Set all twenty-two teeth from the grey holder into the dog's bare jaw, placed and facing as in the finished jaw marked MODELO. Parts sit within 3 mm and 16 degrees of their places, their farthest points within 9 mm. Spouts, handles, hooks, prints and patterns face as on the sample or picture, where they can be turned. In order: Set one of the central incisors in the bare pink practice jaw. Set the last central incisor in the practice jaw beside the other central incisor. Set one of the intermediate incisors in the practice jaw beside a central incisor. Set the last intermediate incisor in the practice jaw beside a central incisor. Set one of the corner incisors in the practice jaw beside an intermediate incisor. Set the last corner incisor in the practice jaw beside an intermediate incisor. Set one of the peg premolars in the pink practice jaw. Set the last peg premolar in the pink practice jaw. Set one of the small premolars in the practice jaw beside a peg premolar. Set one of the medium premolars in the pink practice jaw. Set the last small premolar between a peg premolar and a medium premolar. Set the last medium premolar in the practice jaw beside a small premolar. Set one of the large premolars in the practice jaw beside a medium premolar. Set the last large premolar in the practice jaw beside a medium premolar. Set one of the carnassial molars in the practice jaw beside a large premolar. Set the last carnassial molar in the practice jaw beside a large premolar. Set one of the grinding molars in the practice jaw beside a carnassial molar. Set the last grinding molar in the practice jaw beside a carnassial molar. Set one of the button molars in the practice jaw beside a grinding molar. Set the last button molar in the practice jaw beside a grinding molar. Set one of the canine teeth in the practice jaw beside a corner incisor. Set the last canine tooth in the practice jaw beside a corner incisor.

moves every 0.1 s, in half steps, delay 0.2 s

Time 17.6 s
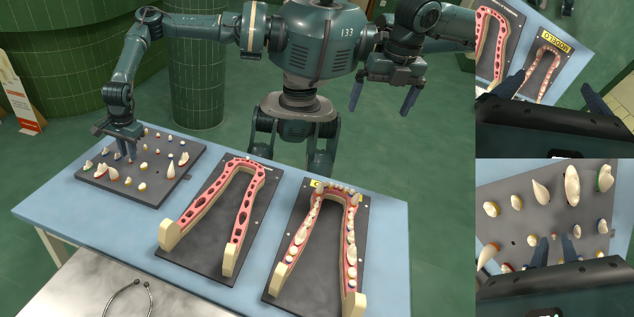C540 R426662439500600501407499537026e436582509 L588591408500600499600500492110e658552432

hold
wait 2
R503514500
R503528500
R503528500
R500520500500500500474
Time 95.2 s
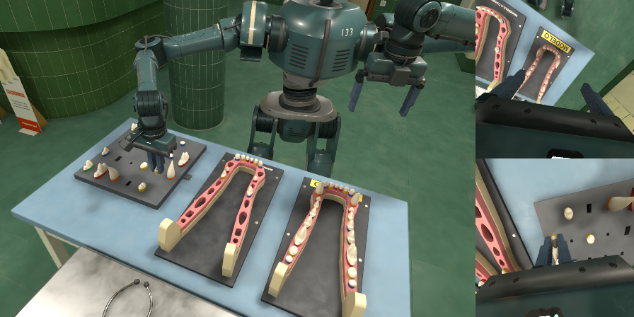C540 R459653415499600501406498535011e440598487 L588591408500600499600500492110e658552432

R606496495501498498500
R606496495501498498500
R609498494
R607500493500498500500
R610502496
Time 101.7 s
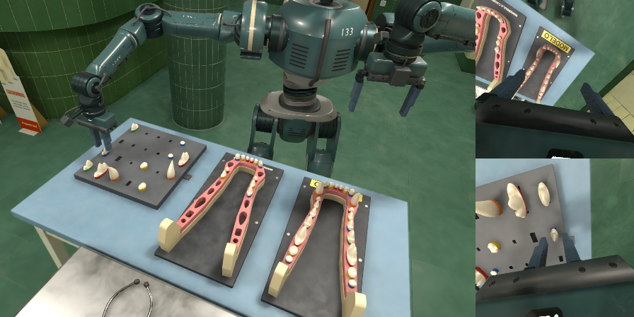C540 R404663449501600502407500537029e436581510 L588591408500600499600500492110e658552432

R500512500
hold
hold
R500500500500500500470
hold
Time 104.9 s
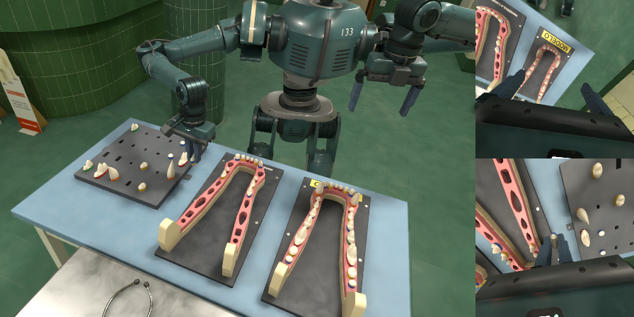C540 R481645419498600501411498546013e442601482 L588591408500600499600500492110e658552432

R543540485
R518532495
R503518500
hold
hold
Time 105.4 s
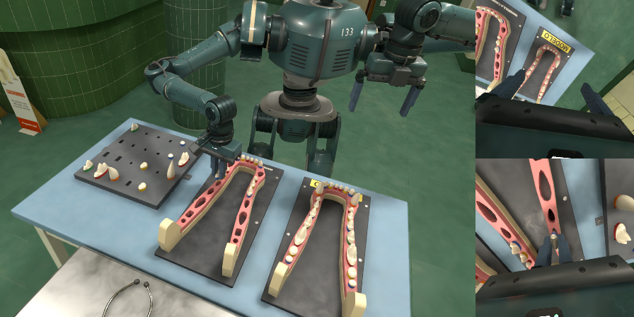C540 R497654413498600500412498548013e450609471 L588591408500600499600500492110e658552432

hold
R498508499
R498516499
R500528500
R499532502
R500524500
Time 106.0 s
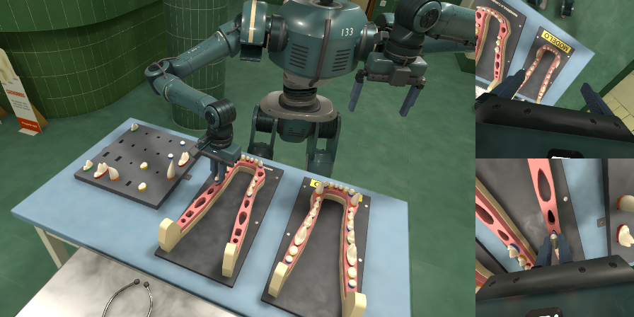C540 R496657413498600500412498548013e450610472 L588591408500600499600500492110e658552432

hold
hold
R500510500
R500512500
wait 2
R500508500
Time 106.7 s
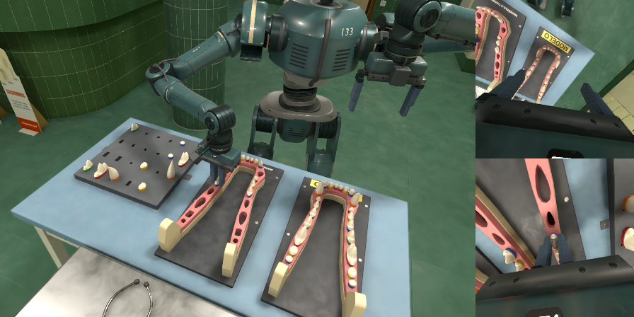C540 R496660413498600500412498548013e450611472 L588591409500600499600500492110e658552432

R500502500502500501518
hold
R500500500
hold
R502496501
R500486500
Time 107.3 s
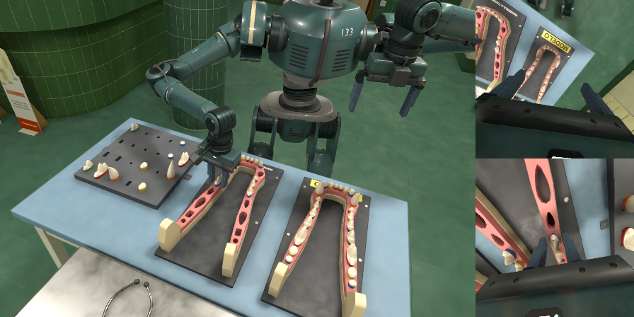C540 R496660413498600501412497548031e451611472 L588591408500600499600500492110e658552432

R497474500
R487464502
R472458505
R441462509500498500500
R415472515500496500500
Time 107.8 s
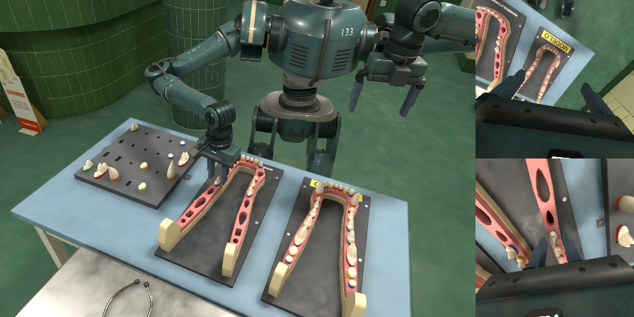C540 R495654413498600501412498548031e449608473 L588591408500600499600500492110e658552432

R399480518
R396486518501496498500
R398492516
R395494517500496500500
R396496518499496502500
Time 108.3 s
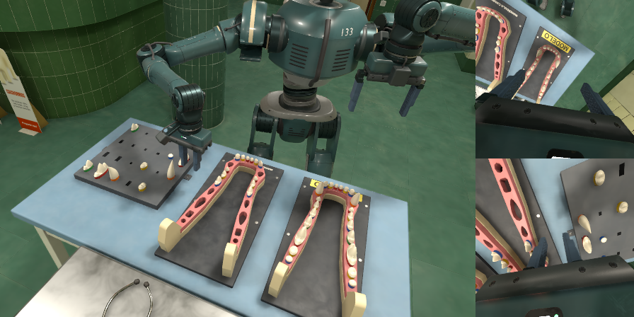C540 R471648418499600502411498545031e440598487 L588591408500600499600500492110e658552432

R395498519500496500500
R393502518500496500500
R393504518
R396506518499496502500
R396506518
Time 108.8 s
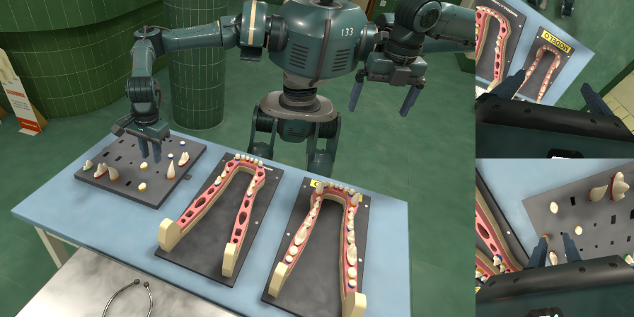C540 R446648422500600502409499542031e437592496 L588591408500600499600500492110e658552432

R396510518502496501500
R398514516502496501500
R399518515500496500500
R400522516
R409530516499496502500
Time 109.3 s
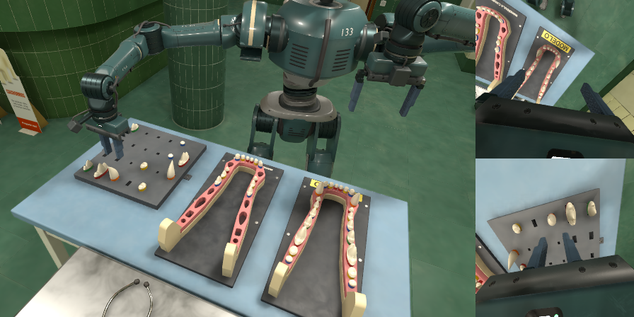C540 R418650427500600502408499539031e437590499 L588591408500600499600500492110e658552432

R426536512
R455534506
R480528501
R494516500
R499506502502500501500
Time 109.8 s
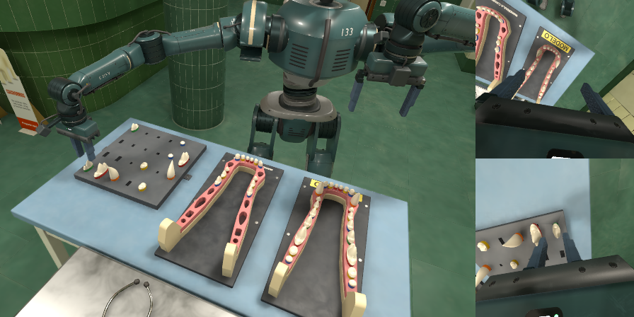C540 R397659430501600501407501537031e439596491 L588591408500600499600500492110e658552432

hold
hold
R503512497
R504524498
R503532500
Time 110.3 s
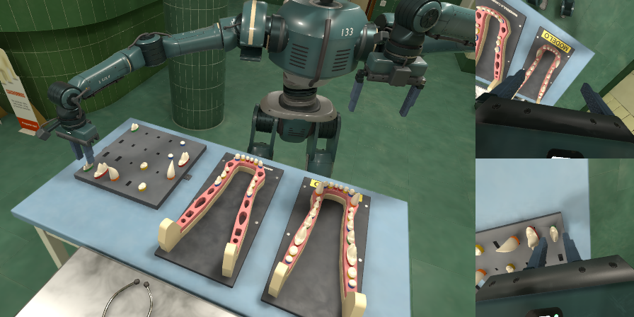C540 R397660430500600502407500537031e439597491 L588591408500600499600500492110e658552432

R499530502
R499522502
R500516500
hold
hold
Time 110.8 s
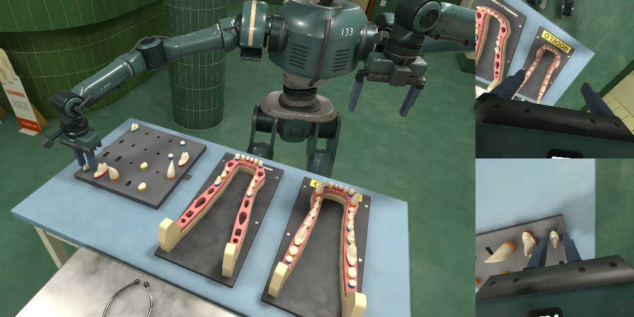C540 R397667430501600502407500537031e440599490 L588591408500600499600500492110e658552432

hold
R500500500500500500469
hold
hold
hold
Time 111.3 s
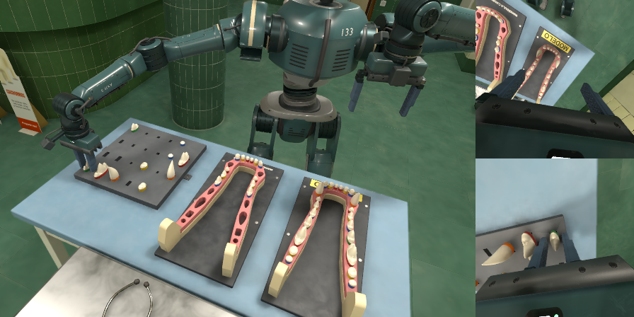C540 R397668430501600502407500537020e440599490 L588591408500600499600500492110e658552432

hold
hold
R500492500
R500480500
R500458500
R500438500
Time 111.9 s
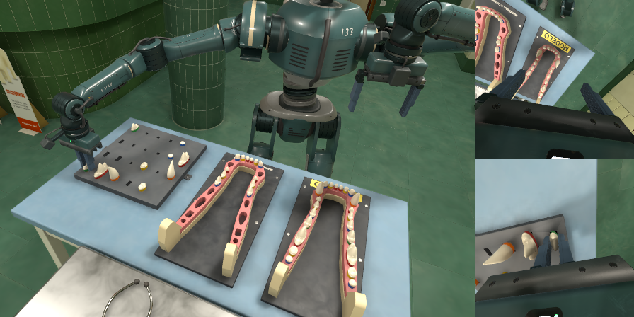C540 R397667430501600502407500537015e440599490 L588591408500600499600500492110e658552432

R511430496
R535438491
R561452485500502500500
R586466477500504500500
R600478474501506498500
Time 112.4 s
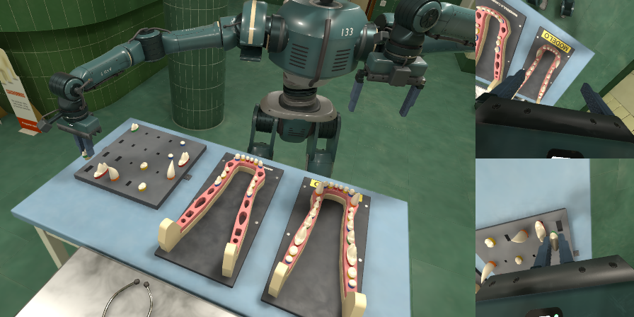C540 R401652429500600502407499537015e438594494 L588591408500600499600500492110e658552432

R606486471500506497500
R609492470500504497500
R607496472500504500500
R606500471500506500500e504510480
R606502471e507514471
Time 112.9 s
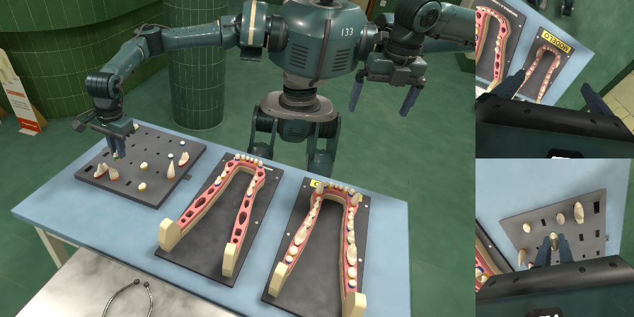C540 R431647421499600502409498542015e438592496 L588591408500600499600500492110e658552432

R604504472500504497500e509518465
R606506473501506498500
R607506472500506500500
R604508472500506500500
R604512472
